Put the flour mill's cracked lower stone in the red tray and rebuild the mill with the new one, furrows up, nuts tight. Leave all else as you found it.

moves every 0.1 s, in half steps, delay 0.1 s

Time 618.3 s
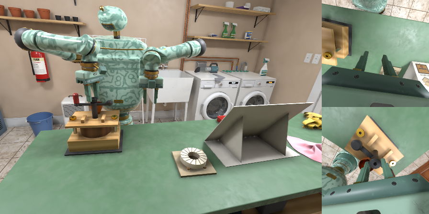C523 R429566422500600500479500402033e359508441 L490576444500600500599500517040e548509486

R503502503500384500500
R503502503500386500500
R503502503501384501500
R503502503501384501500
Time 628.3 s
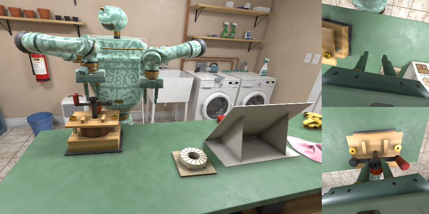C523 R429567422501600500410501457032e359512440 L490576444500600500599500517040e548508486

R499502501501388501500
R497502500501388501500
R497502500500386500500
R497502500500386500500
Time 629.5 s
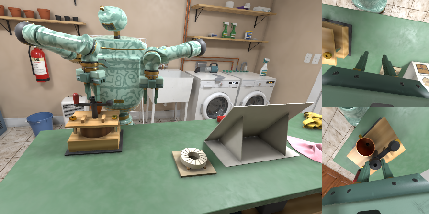C523 R429566422501600500597499477031e360503442 L490576444500600500599500517040e548508486

hold
R499502499499500501500
hold
R499502499499500501515
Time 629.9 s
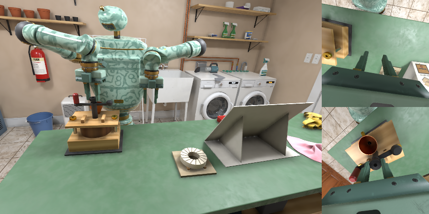C523 R429566422501600500599499488031e360503442 L490576444500600500599500517040e548508486

R499500499
R499498499500508500500
R499496501500546500500
R500498503500588500500
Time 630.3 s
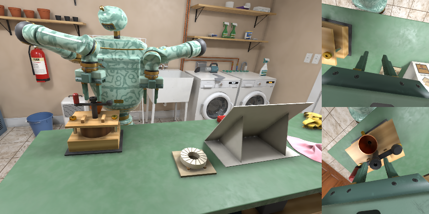C523 R429567422500600500599500487046e360503442 L490576444500600500599500517040e548508486

R501500501500610500500
R500500500499612501500e497518494
R499500501497612500500
R499498501499614499500
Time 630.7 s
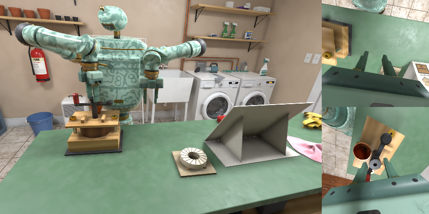C523 R429566422500600500558500419046e359506441 L490576444500600500599500517040e548508486

R499498501499614499500
R500500500499614499500
R501500501499614499500
R500500503500614500500
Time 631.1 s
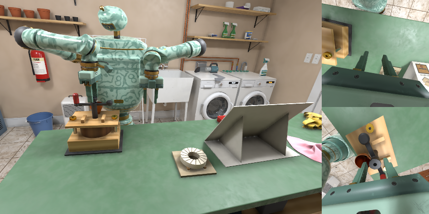C523 R429566422500600500478500402046e359509440 L490576444500600500599500517040e548508486

R500498500500612500500
R500500500500612500500
R500500500497612500500
R500498503497614500500
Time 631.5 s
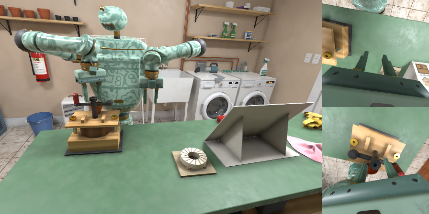C523 R429566422500600500413500450046e359512440 L490576444500600500599500517040e548508486

R500500503499614499500
R500500503500614500500
R500500500500612500500
R500498500500612500500
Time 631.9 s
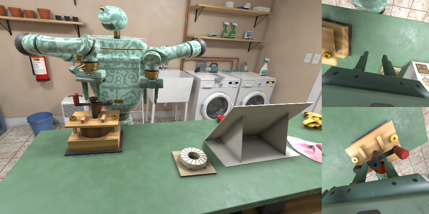C523 R429566422500600500405500530046e359516439 L490576444500600500599500517040e548508486

R500498500499614499500
R500500503499614499500
R500500503500612500500
R500500500500604500460
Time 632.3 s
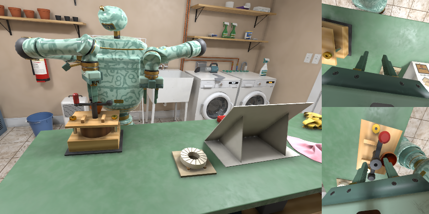C523 R429566422500600500449501586046e359519439 L490576444500600500599500517040e548508486

R500500500500568500460
R500502500500518500467
R500502500500458500500
R500502500500412500500
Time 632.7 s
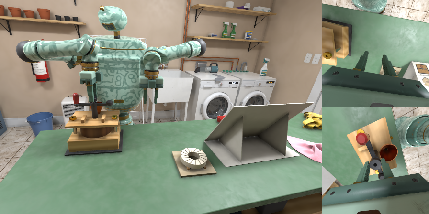C523 R429566422500600500496500600033e359521438 L490576444500600500599500517040e548508486

R500502500500388500500
R500502500500386500500
R500502500501384501500
R500502500501386501500
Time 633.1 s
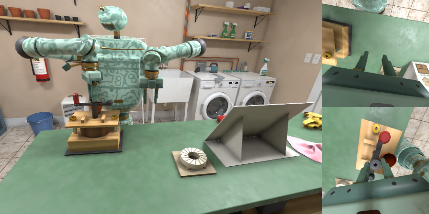C523 R429566422500600500431500572033e359517439 L490576444500600500599500517040e548508486

R500502500501386501500
R500502500501386501500
R499502501500384503500
R499502501500386503500
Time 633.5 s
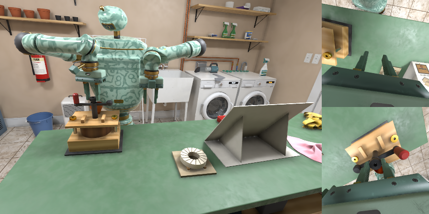C523 R429566422501600500400501498033e359513440 L490576444500600500599500517040e548508486

R499502501500386503500
R499502501500386503500
R499502501500386503500
R499502501500386503500
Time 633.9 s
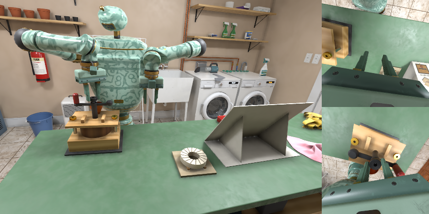C523 R429566422501600500434501425033e359509440 L490576444500600500599500517040e548508486

R497502500500386503500
R497502500500386503500
R497502500500386503500
R497502500500386503500
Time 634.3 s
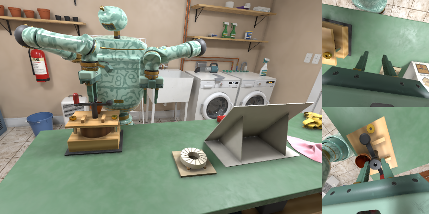C523 R429566422500600500511500401033e359506441 L490576444500600500599500517040e548508486

R497502500500386500500
R497502500501386501500
R497502500500386503500
R497502500501394501500
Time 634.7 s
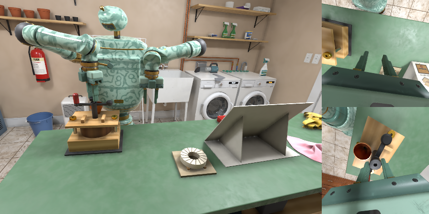C523 R429566422500600500581500441033e360504442 L490576444500600500599500517040e548508486

R499502499501434501500
R499502499499474501500
hold
hold
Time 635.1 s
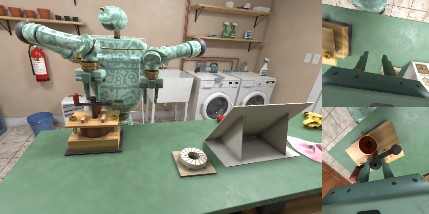C523 R429566422501600500599499488033e360503442 L490576444500600500599500517040e548508486

R497502500501500501513
R497500500501508501500
R500500500499546501500
R501498501497588500500e497510497
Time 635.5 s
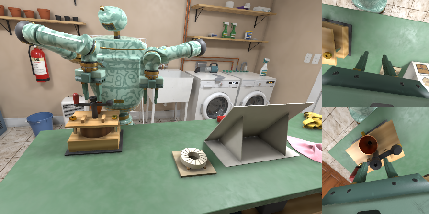C523 R429566422500600501599500487046e360503442 L490576444500600500599500517040e548508486

R500498503497610500500
R500498500500614500500
R500498500500612500500
R499500501499612499500
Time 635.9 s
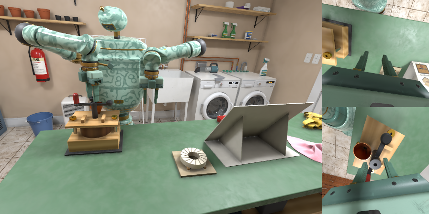C523 R429566422500600500566500425046e360505442 L490576444500600500599500517040e548509486

R499500501499614499500
R500498500499614499500
R500498500500614500500
R501500501500614500500
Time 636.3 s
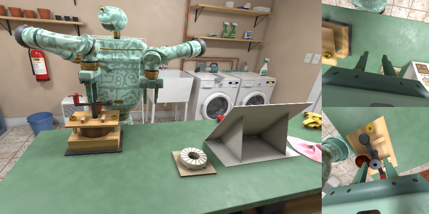C523 R429566422500600500489500401046e359507441 L490576444500600500599500517040e548509486

R501500501497612500500
R499500501497612500500
R499500501499614499500e500522494
R500498503500614500500
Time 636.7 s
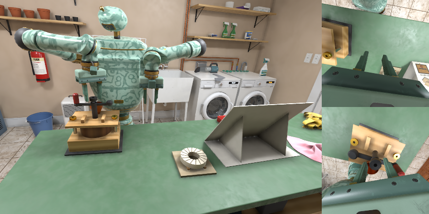C523 R429566422500600499419500441046e359510440 L490576444500600500599500517040e548509486

R501500501500614500500
R501500501499612499500
R500500500499612499500
R499498501500612500500
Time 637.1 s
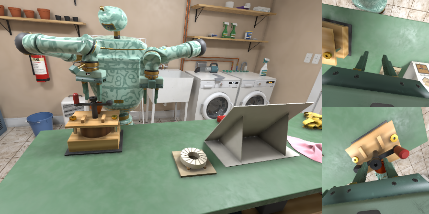C523 R429566422500600500405500530046e359515439 L490576444500600500599500517040e548509486

R501500501500614500500
R501500501500614500500
R501500501500614500500
R499498501497604500460
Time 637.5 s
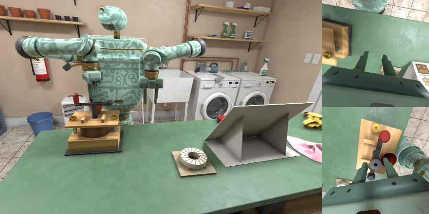C523 R429566422500600500449500586046e359518439 L490576444500600500599500517040e548509486

R499500501497566500460
R499502501500518500460
R500502500501458501490
R500502500501412501490
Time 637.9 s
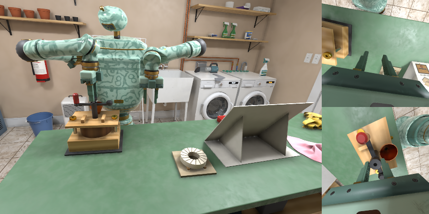C523 R429566422500600500492500600032e359520438 L490576444500600500599500517040e548509486

R500502500501390501490
R500502500501386501500
R499502499501384501500
R499502499501384501500
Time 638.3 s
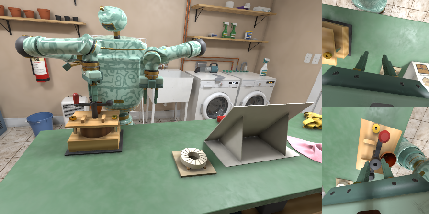C523 R429566422500600499431500573032e359516439 L490576444500600500599500517040e548509486

R499502499501384501500
R499502499501384501500
R499502499501384501500
R500502497500386503500
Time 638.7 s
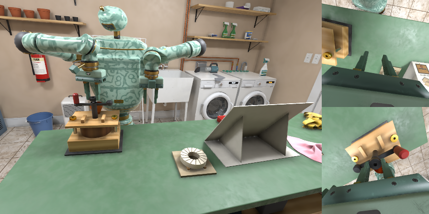C523 R429566422501600500400501498032e359512440 L490576444500600500599500517040e548509486

R500502497500384503500
R500502497500384503500
R501502499500384503500
R501502499499386501500
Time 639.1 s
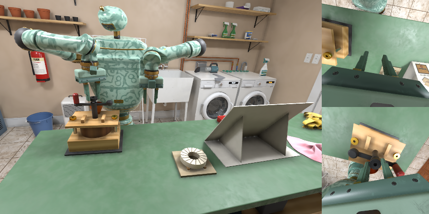C523 R429566422500600500434500425032e359509441 L490576444500600500599500517040e548509486

R501502499500384500500
R500502500500384500500
R500502500500384500500
R500502500500384500500
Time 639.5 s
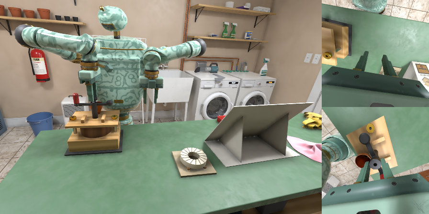C523 R429566422500600500510500401032e359506441 L490576444500600500599500517040e548509486

R500502500500384500500
R500502500501384501500
R499502501501386501500
R499500501501392501500
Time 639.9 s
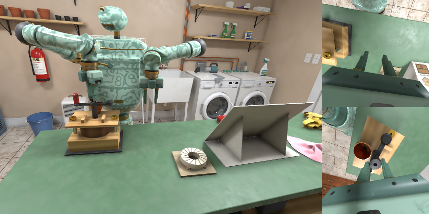C523 R429566422500600500581500441032e360504442 L490576444500600500599500517040e548509486

R500496503501432501500
R499492501500474500500
R499492501
hold
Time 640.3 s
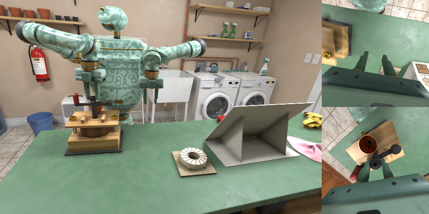C523 R429565422500600500599500488032e360502443 L490576444500600500599500517040e548509486

hold
hold
R499486501
R494470506
